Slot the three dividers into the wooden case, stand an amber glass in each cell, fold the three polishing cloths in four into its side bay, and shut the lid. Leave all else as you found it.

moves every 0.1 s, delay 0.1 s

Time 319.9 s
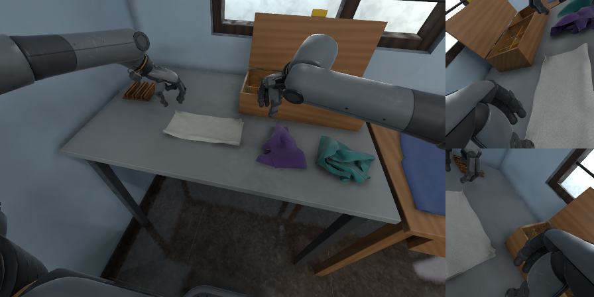C549 R535594372500600500468500595035t517521624i526573624m506573624r487541567e603549281 L453605397500600500411500455035t517479624i526427624m506427624r487460567e403538306 E512549

R516489488500490500500t500499500i500501500m500501500 L497497496500517500500t500501500i500499500m500499500e506507506
R517489488500490500500 L498497496500518500500t500501500
R517489488500489500500t500499500i500501500m500501500 L498497496500518500500t500501500i500499500m500499500
R516489488499489500500 L497497496500517500500t500501500
R516489488499489500500t500498500i500501500m500501500 L497497496499517501500t500502500i500499500m500499500
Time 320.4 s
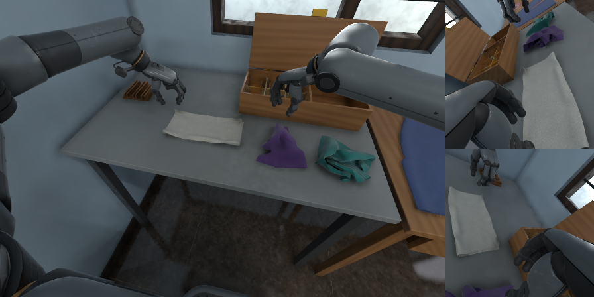C549 R544588366500600500449500586038t517520624i526574625m506574624r487541567e611546273 L452603394500600501401501487037t517480624i526426624m506426624r487460567e406542310 E512549

R516489489500489500500t500499500 L498497496499517501500
R516490489500489500500t500499500i500501500m500501500 L499497497500516500500i500499500m500499500
R514491490499490500500 L498498497500515500500
R511492491499492500500 L498498497500513500500
R509493493500494500500 L499498498500510501500
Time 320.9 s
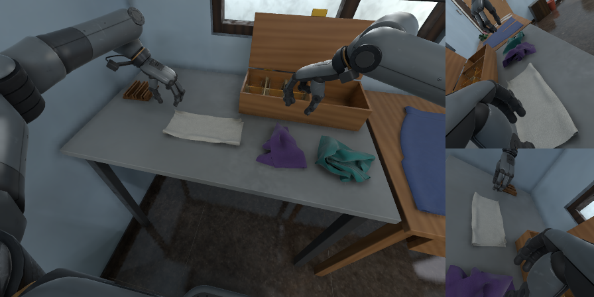C549 R552583360500600500433500575040t517519624i526575625m506575625r487541567e615544266 L451602392500600501401500517040t516481624i526425624m506425624r487460567e413544314 E512549

R507495494500496500500 L499498498500507501500
R505497497
hold
L500500500499500500500
hold
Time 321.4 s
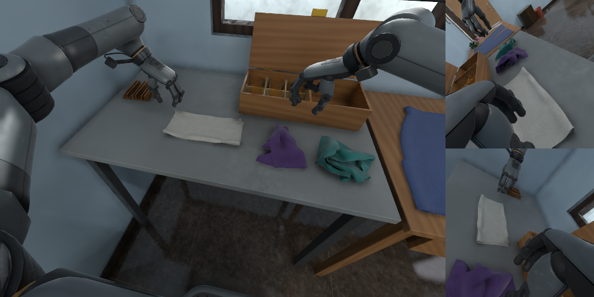C549 R554582358500600500431500572040t517519624i526575625m506575625r487541567e616543265 L451601392500600500403500523040t516481624i526425624m506425624r487460567e415545315 E512549

hold
L501507501500500499500t500501500i500499500m500499500e503501500
L502516501t500502500i500498500m500498500e505505504
L503524502500500498500e506511504
L503529503499500497500t500502500i500498500m500498500
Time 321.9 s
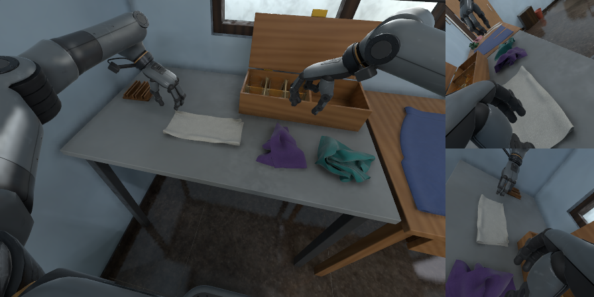C549 R554582358500600500431500572040t517519624i526575625m506575625r487541567e616544265 L452608393502600500403502523043t516483624i526424624m506423624r487460567e417547316 E512549

L504530502499500497500
L504527501500500497500
L502520500
L500514500
L500509500
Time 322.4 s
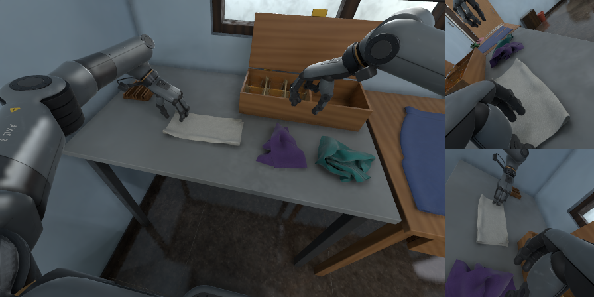C549 R554582358500600500431500572040t517519624i526575625m506575625r487541567e616543265 L453621393506600499403506524045t516484624i526422624m506422625r487460567e422555318 E512549

L500508500
L500506500
L500504500
L500502500
L500502500
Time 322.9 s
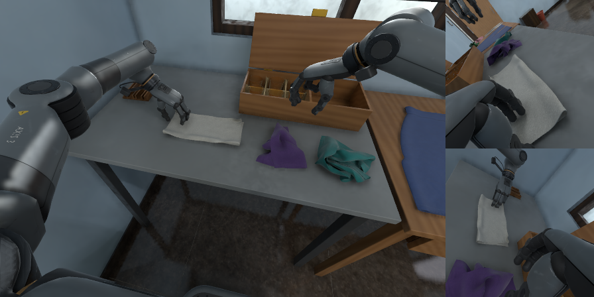C549 R554582358500600500431500572040t517519624i526575625m506575625r487541567e616543265 L453624393506600499403506524045t516484624i526422624m506422625r487460567e423557319 E512549

hold
L500503500t501501500
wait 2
Lt500498500m500501500
Lt500492499i500503500m500504499r500500498
Lt501485498i499507500m500507499r500500497
Lt501479497i499509499m500509498r500500497
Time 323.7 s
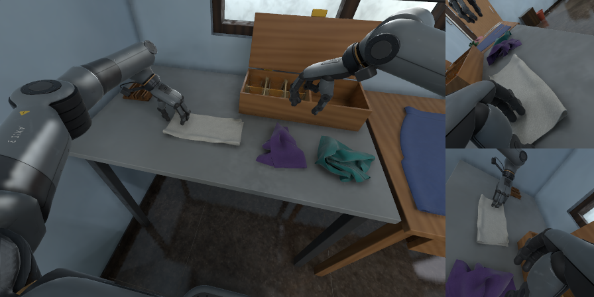C549 R554582358500600500431500572040t517519624i526575625m506575625r487541567e616543265 L453624394505600499403505523041t517482623i526424624m506424624r487460566e423557319 E512549

Lt501485498i499508499r500500497
Lt500510502i500496500m500496501r500500502
Lt499518503i501493501
Lt499520502i501492501r500500503
Lt499516501i500497501
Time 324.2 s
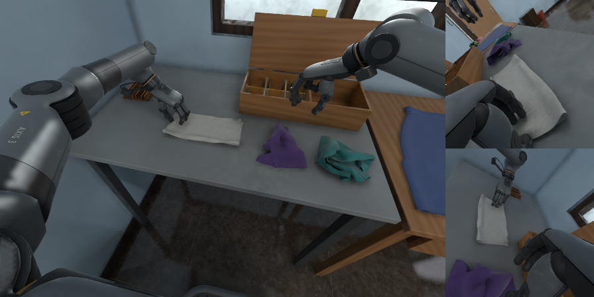C549 R554582359500600500431500572040t517519624i526575625m506575625r487541567e616543265 L453624394506600499403506524035t517476623i526425625m506426624r487460566e423557319 E512549

Lt499512500i500501500
Lt500499500i500501500
Lt500490499i500503499m500502499r500500499
Lt501481498i500506499m500506499r500500497
Lt502473494i499510498m500510497
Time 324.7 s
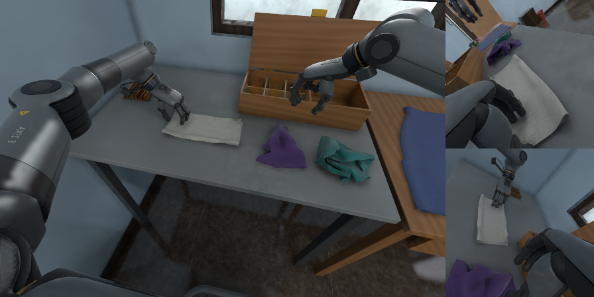C549 R554582359500600500431500572040t517519624i526575625m506575625r487541567e616543265 L453624394505600499403505523039t517481623i526425624m506426624r487460566e423557319 E512549

Lt502477494i499510498m500510497r500500497
Lt499511502i500498501m500497502r500500503
Lt499516505i500497502m500497503
Lt499511504i500497501m500497502r500500503
Lt500500501m500501500r500500498
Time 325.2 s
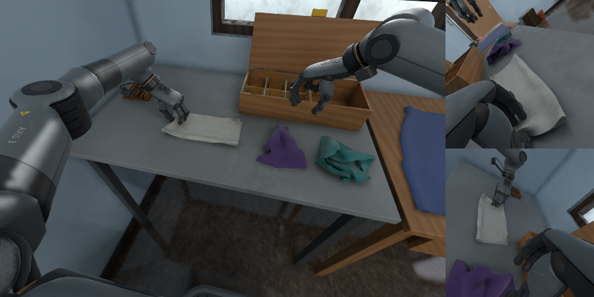C549 R554582358500600500431500572040t517519624i526575625m506575625r487541567e616543265 L453624393506600499403506523025t517471623i526430625m506430624r487460566e424557319 E512549

Lt500493499i500504499m500504499
Lt501490497i500506499m500506498r500500497
Lt501484495i499509498m500508497r500500497
Lt502481493i499511498m500510497r500500497
Lr500500497
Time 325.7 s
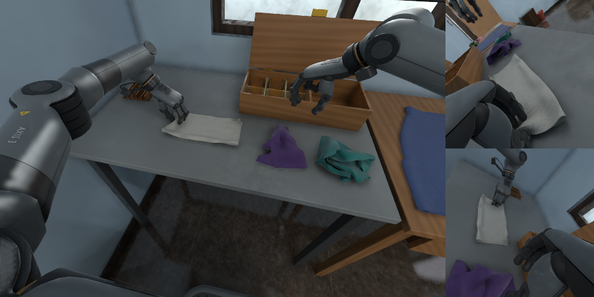C549 R554582358500600500431500572040t517519624i526575625m506575625r487541567e616543265 L453624393506600499403506523005t518459620i525437623m506438622r487460563e424557319 E512549

Lt501489496i499508498m500507498r500500497
Lt502487495i499509497m500507498
Lt502486495m500507498r500499497
Lt502485494i499510497m500508497
Li499511497m500509497
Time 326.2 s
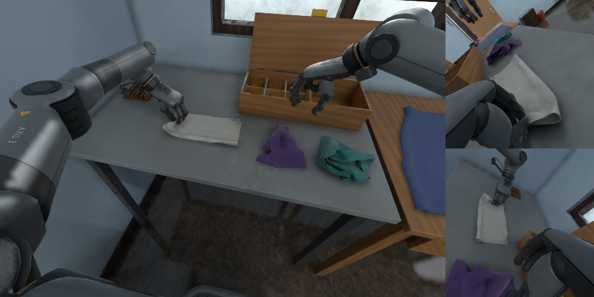C549 R554582358500600500431500572040t517519624i526575625m506575625r487541567e616543265 L453624393506600499403506523001t518457620i525438624m506440623r487459558e424557319 E512549

Lt502485493r500499499
R500500500 Lt502484493i499512496m500509496
Li499513496m500510496r500499499
hold
Lt502483493
hold
Lt502482492
Li499513495m500510495
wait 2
L501496500
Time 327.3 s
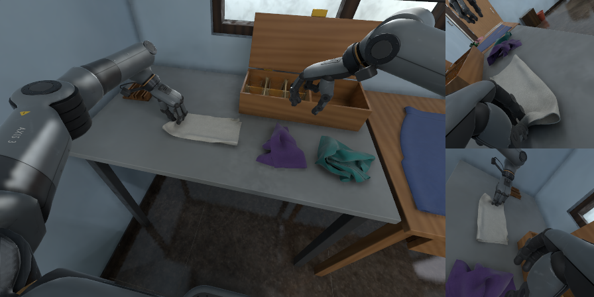C549 R554582358500600500431500572040t517519624i526575625m506575625r487541567e616543265 L453624393506600499403506523000t518457621i525439624m506441623r486457556e424557319 E512549

L503491499
L505486499
L507483498e495487499
L510481498
L512480497
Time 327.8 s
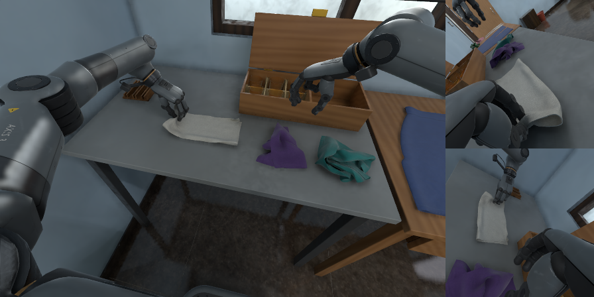C549 R554582358500600500431500572040t517519624i526575625m506575625r487541567e616544265 L456618393506600499403506523000t518457621i525439624m506442623r486457556e420552318 E512549

L514480496
L516479497
L519481496
L521483495
L524485495
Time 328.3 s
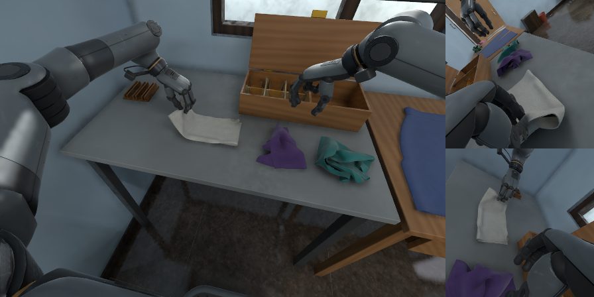C549 R554582358500600500431500572040t517519624i526575625m506575625r487541567e616544265 L465607391506600499403506524000t518457621i525439624m506442623r486457556e418547317 E512549

L525487494e503490501
L527490494
L528493494
L528497493
L528501493
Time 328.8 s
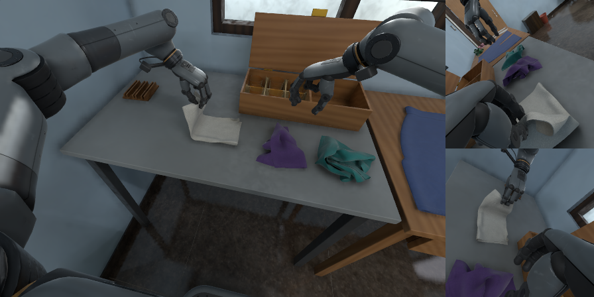C549 R554582358500600500431500572040t517519624i526575625m506575625r487541567e616543265 L480601387505600499403505524000t518457621i525439624m506442623r486457556e420543317 E512549

L528505493
L527508494e509501503
L526511494500500499500e510500503
L524511495500500498500e510504504
Re500496499 L521513495499500497500
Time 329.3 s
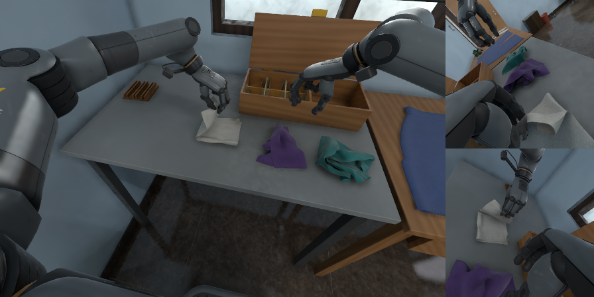C549 R554582358500600500431500572040t517519624i526575625m506575625r487541567e616544265 L495605384506600499403506524000t518457621i525439624m506442623r486457556e425545319 E512549

L519515496499500496500
L516516496499500495500
L514516496499500495500
L512515497
L510514498
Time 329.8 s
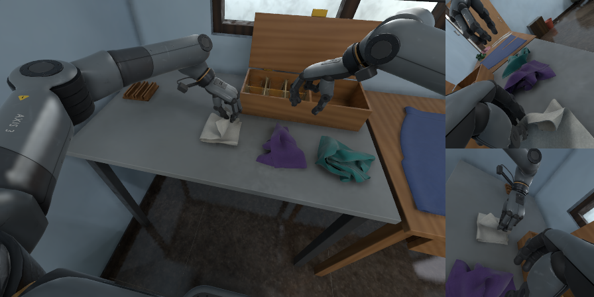C549 R554582358500600500431500572040t517519624i526575625m506575625r487541567e616542264 L505613382514599497404514524000t518457621i525438624m506442623r486457556e429551320 E512549

L508512498500500499500
L505510499
L503508499
L503506499
L502503499
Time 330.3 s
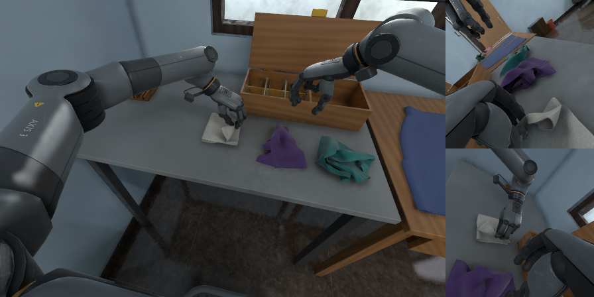C549 R554582358500600500431500572040t517519624i526575625m506575625r487541567e616542264 L508619381515599496404515523000t518457621i525438624m506442623r486457556e431554321 E512549

hold
hold
hold
hold
L501500500501500504500
L501500500502500508500
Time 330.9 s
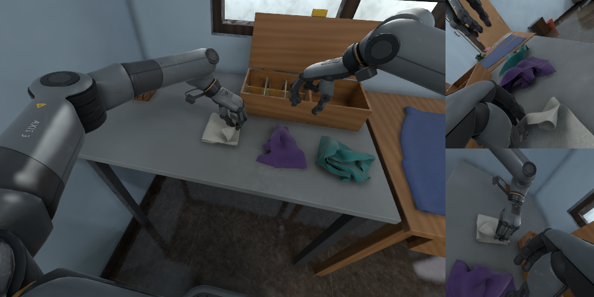C549 R554582358500600500431500572040t517519624i526575625m506575625r487541567e616542265 L508620381514599497404514523000t518457621i525438624m506442623r486457556e432554321 E512549

L502499499503500512500
L503499499504500515500e513483501
L503499500504500515500
L503500499504500515500
L502500499504500516500
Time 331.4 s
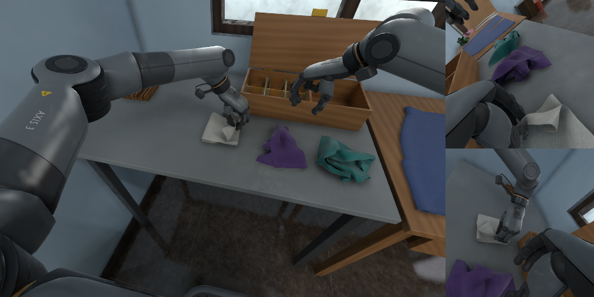C549 R554582358500600500431500572040t517519624i526575625m506575625r487541567e616542265 L508620381489599503403489523000t518457621i525439624m506442623r486457556e439546322 E512549

L502499500504500516500
L503499500504500516500e523488499
L503500499504500515500
L502500500504500514500
L502500500504500512500
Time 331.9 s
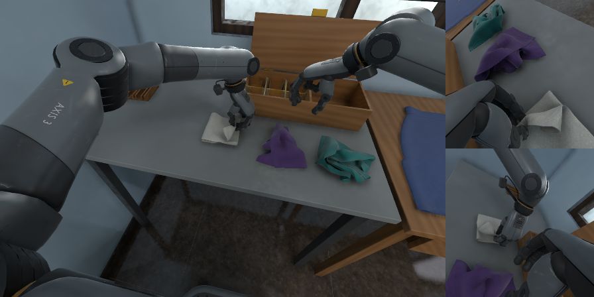C549 R554582358500600500431500572040t517519624i526575625m506575625r487541567e616542265 L509620381460591510411459521000t518457621i525439624m506442623r486457556e450542322 E512549

L501500500503500509500
L501500499501500506500
L500500499501500503500
L500500500
L500500500500500500500
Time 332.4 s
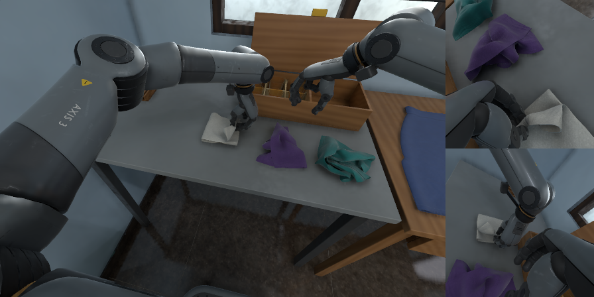C549 R554582358500600500431500572040t517519624i526575625m506575625r487541567e616542265 L509620381449585513417447519000t518458621i525439624m506442623r486457556e455541322 E512549

L500500500
hold
Lt502483492i499512496m500509496
L500500500499500497500t501486494i499511497m500507497
L501499499498500493500t501487495i499510497
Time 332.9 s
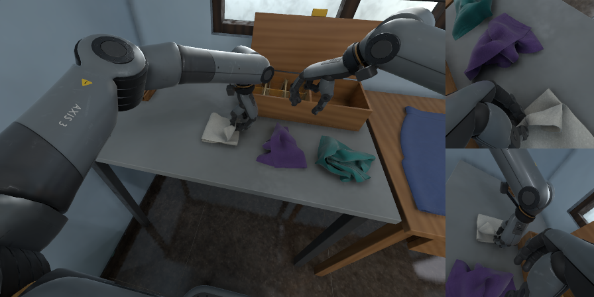C549 R554582358500600500431500572040t517519624i526575625m506575625r487541567e616542265 L509620381451586512416449520001t518458621i525439624m506442623r486457556e454541322 E512549

L500499499497500489500t501492498i499507498m500504499r500501502
L501499500496500486500t500502500i500502499m500499500r500501505
L502499499496500486500t499515502i501493500m500491501r500502509e483503500
L503499499497500486500t499511502i500499500m500496501r500501508
L506499499497500486500t499514502i501493501m500492501
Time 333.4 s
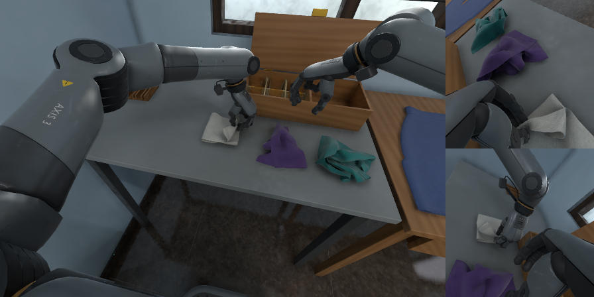C549 R554582358500600500431500572040t517519624i526575625m506575625r487541567e616542265 L511619380473596507407472522015t517468623i525436624m506436624r487460564e445543322 E512549

L508499497496500486500t500505500i500498500m500498500
L510498497496500486500t500506500i501494500m500495500
L511496497497500487500t500501500i500499500m500499500
L510493498498500490500t500503500i500497500m500497500
L508489497498500494500i500498500m500497500
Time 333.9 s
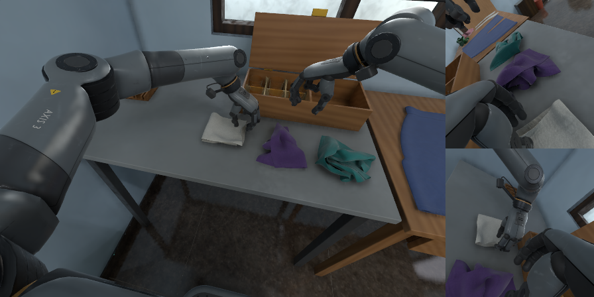C549 R554581358500600500431500572040t517519624i526575625m506575625r487541567e616542264 L517617379497600501403497523026t517475624i525432625m506432624r487459566e440548322 E512549

L502483498499500497500t500502500e496491499
L497479499t500502500i500498500m500498500
L490475501t500502500i500498500m500498500
L486474501t500503500i500498500m500498500
L484475502i500498500
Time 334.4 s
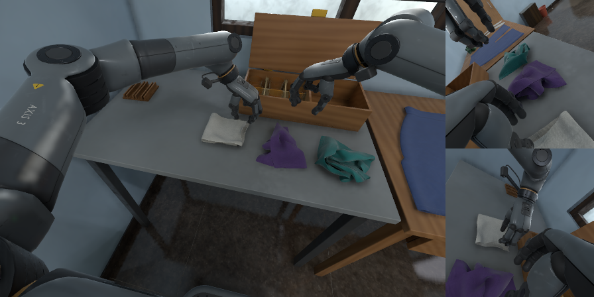C549 R554582358500600500431500572040t517519624i526575625m506575625r487541567e616542265 L514606379500600501403500524033t517478623i526429625m506428625r487459566e435543321 E512549

L484478502t500502500i500498500m500499500
L487481501m500499500
L490485501e494491497
L494492500e497493498
hold
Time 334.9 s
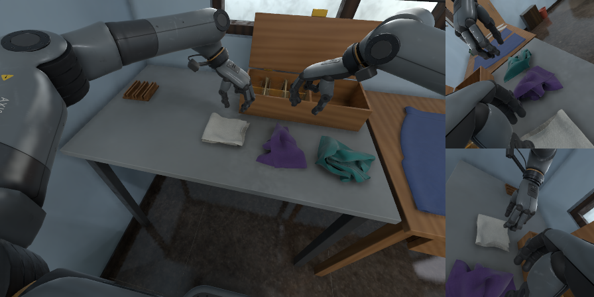C549 R554582358500600500431500572040t517519624i526575625m506575625r487541567e616542265 L508596379500600501403500523036t517479623i526427625m506427625r487459566e431538320 E512549

hold
hold
R489504501500497500500 L488498500500499500500
R478507502499495499500 L475496499500497500500
R471509503499493499500 L465494499500496500500
R467509503499491499500 L461494498500496500500e471493488
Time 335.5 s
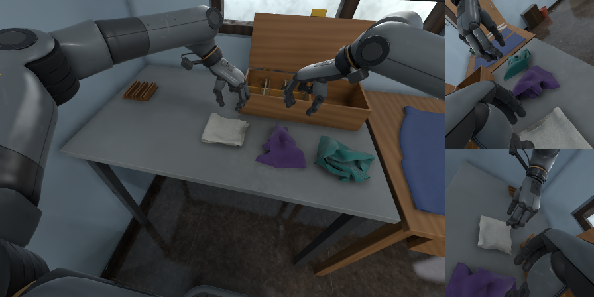C549 R548584359500600499427501568040t517519624i526575625m506575625r487541567e613544270 L501595379500600501402499521036t517479623i526427625m506427625r487459566e422537317 E512549

R465511503499490498500 L460493497499495500500e471492486
R464512504500490498500 L458492497499495500500e471493484
R463512504500490499500 L457493498500496500500e473495484
R463512503499490499500 L456493498500495500500e474496483
R463512503499490499500 L457493497499495500500e476496482
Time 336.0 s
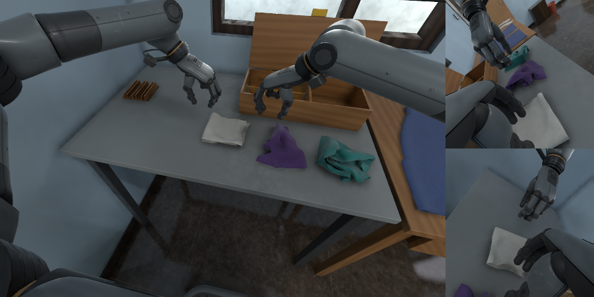C549 R528590361504600498415504553040t517519624i526575625m506575625r487541567e602548282 L478591378500600501401500512036t517479623i526427625m506427625r487459566e407533308 E512549

R464514503499491499500 L457494497499495500500e478496482
R464516504500492499500 L458496496500495500500
R463518504500492499500 L457498495500494500500
R463521503500493498500 L456498494500494500500
R464521504500493498500 L457499493500494500500
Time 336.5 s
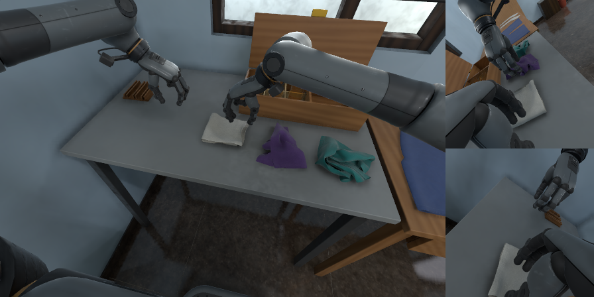C549 R508600363507600497408508538040t517519624i526575625m506575625r487541567e587553293 L454589376500600501400500501036t517479623i526427625m506427625r487459566e394532297 E512549

R465521504500493499500 L458500493499494501500
R467520503500493499500e468507512 L460499494499494501500
R470518503500494498500e470503509 L464500495500494500500
R473515503500495499500 L469500495500495500500e492496486
R478513502500496499500 L474500495500497500500
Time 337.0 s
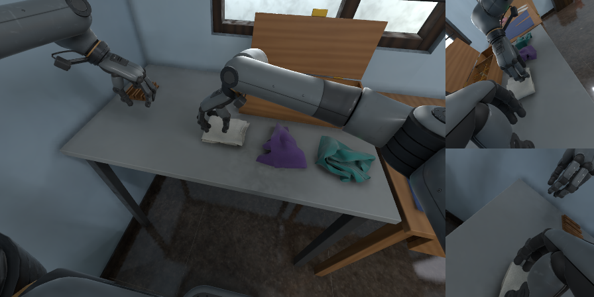C549 R490610365511599497404511526040t517519624i526575625m506575625r487541567e569555299 L432589372500600501401500490036t517479623i526427625m506427625r487459566e387531287 E512549

R484510501 L480499497500498500500
R492506500501499500500 L490500498
L497499500
hold
hold
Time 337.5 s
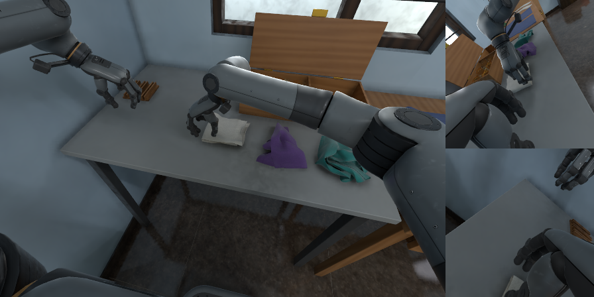C549 R484614365512599497403512523040t517519624i526575625m506575625r487541567e564557300 L424589371500600500401500487036t517479623i526427625m506427625r487459566e386531285 E512549

B501500500
B510500500
B524500500
R501502503499500500500 B537500500
R501503505 B542500500
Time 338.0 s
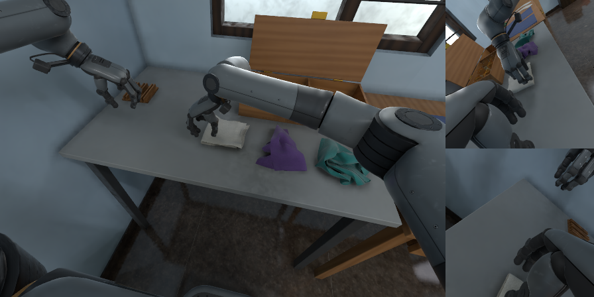C549 R484614366512599498403512523040t517519624i526575625m506575625r487541567e565557304 L425588372500600501401500487036t517479623i526427625m506427625r487459566e387531289 E512549

B537500499
B524500499
hold
hold
hold
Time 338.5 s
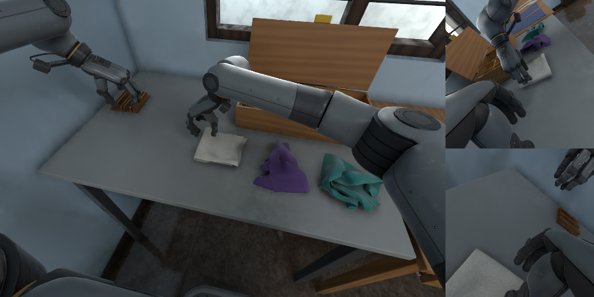C549 R483615364511599496403512523040t517519624i526575625m506575625r487541567e564557298 L424590370500600500401500487036t517479623i526427625m506427625r487459566e386531283 E512549

hold
hold
R501503503
hold
hold
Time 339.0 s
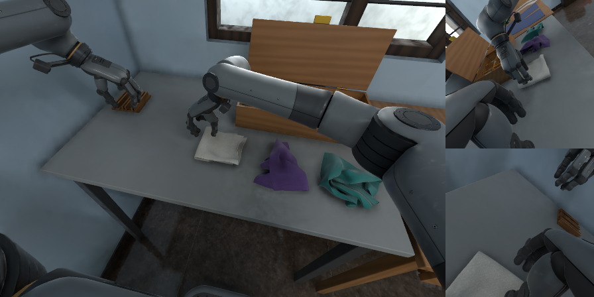C549 R484614365512599497403512523040t517519624i526575625m506575625r487541567e564557299 L425589371500600500401500487036t517479623i526427625m506427625r487459566e386531285 E512549

hold
hold
R500504501
R499507500
R498511500
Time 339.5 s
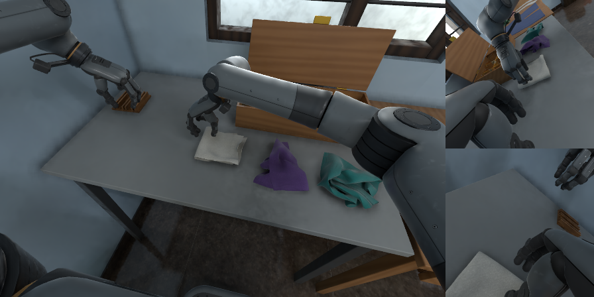C549 R484615365512599497403512523040t517519624i526575625m506575625r487541567e563558300 L425589371500600500401500487036t517479623i526427625m506427625r487459566e386531285 E512549

R498513501
R499512501
R499510500
R500508500
R500506500
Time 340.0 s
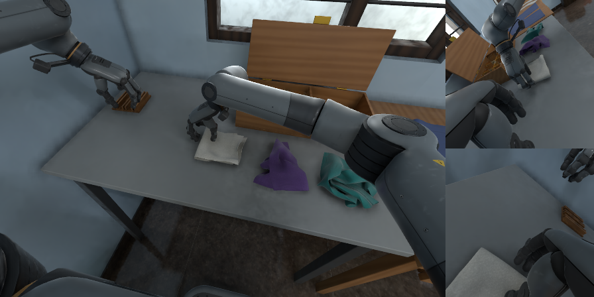C549 R483622366512599497403512523040t517519624i526575625m506575625r487541567e562561300 L425589371500600500401500487036t517479623i526427625m506427625r487459566e386531285 E512549

R500505500
R500504500
hold
R500502499
hold
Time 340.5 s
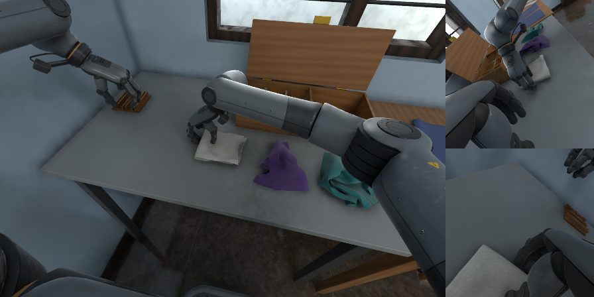C549 R483624366512599497403512523040t517519624i526575625m506575625r487541567e561562300 L425589371500600500401500487036t517479623i526427625m506427625r487459566e386531285 E512549

R501501500
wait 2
R500500500
hold
Rt500502500i500498500m500497500
Rt500504500i500499500m500499500
Rt501509499i500496500m500496499r500500498
Rt501514497i499494499m500494498r500500497
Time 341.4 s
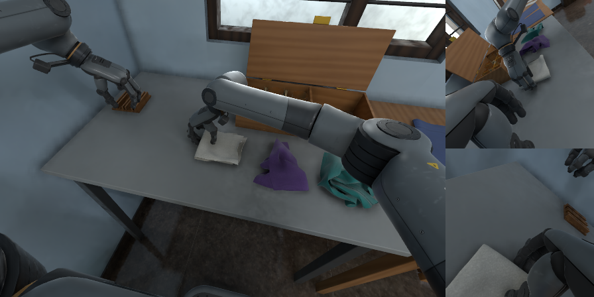C549 R483624366512599497403512523036t517521624i526574624m506573625r487541567e561562300 L425589371500600500401500487036t517479623i526427625m506427625r487459566e386531285 E512549

Rt501514497i499493499m500493498
Rt501514496i499492498m500492498r500500497
Rt501509498r500500497
Rt501511497i499492499m500493499
Rt501510497i499493499m500493499r500500497
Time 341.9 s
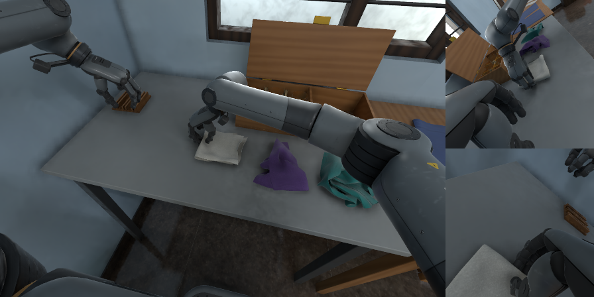C549 R483624366512599497403512523007t518540619i525564623m506564622r487541562e561562300 L425589371500600500401500487036t517479623i526427625m506427625r487459566e386531285 E512549

Rt501511496i499492498m500492498
Rt501511496i499492498m500493498r500500497
Rt501512496i499491498m500492498r500501497
Rt501513495
Rt502515494i499490497m500491497
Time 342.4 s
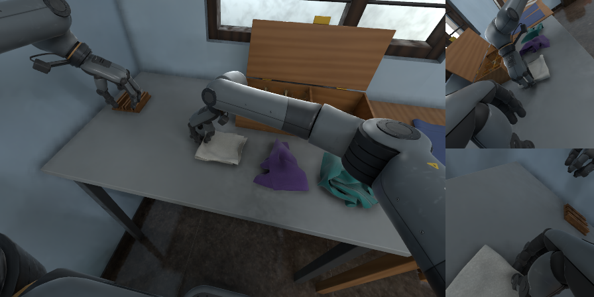C549 R483624366512599497403512523001t518543620i525560623m506560623r487541558e561562300 L425589371500600500401500487036t517479623i526427625m506427625r487459566e386531285 E512549

Ri499489496m500490496r500501499
Rt502516493
Rm500490496
hold
Rt502517493i499488496
Rm500490495
Rm500489495
hold
Rt502518492i499487496
hold
Rm500489495
Ri499487495m500488495
Rt502519492
R500497500
R500493500t502520491i499487495
R501490500i499486495m500488494
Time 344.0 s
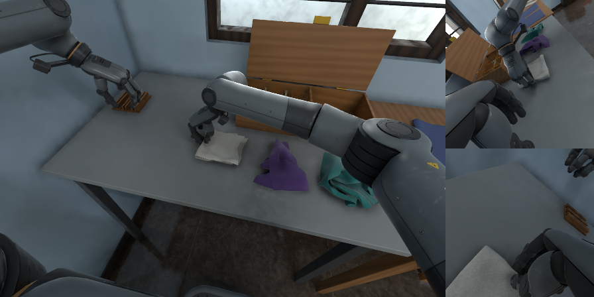C549 R483623366512599497403512523000t518542621i525559624m506558624r486543556e562562300 L425589371500600500401500487036t517479623i526427625m506427625r487459566e386531285 E512549

R501488499
R501486499
R502485499
R503483499
R504481498500500501500e508490500
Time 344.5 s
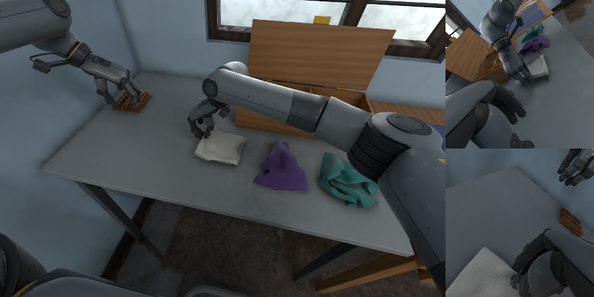C549 R484616366512599497403512523000t518542621i525559625m506558624r486543556e564559300 L425589371500600500401500487036t517479623i526427625m506427625r487459566e386531285 E512549

R506479498500500502500e511490499
R507478497500500502500e514490497
R507477497501500502500
R507477498501500502500
R508477498500500502500
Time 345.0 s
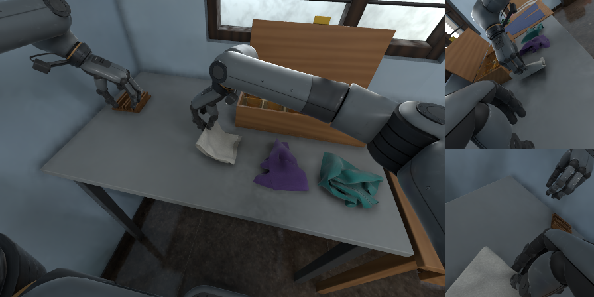C549 R487604364508600498403508523000t518542621i525559625m506558624r486543556e570553299 L425589371500600500401500487036t517479623i526427625m506427625r487459566e386531285 E512549

R509477497500500502500
R511476497500504502500
R512476496500507502500
R513475496501509502500e518487494
R513475497501509502500e519486492 Le500500500
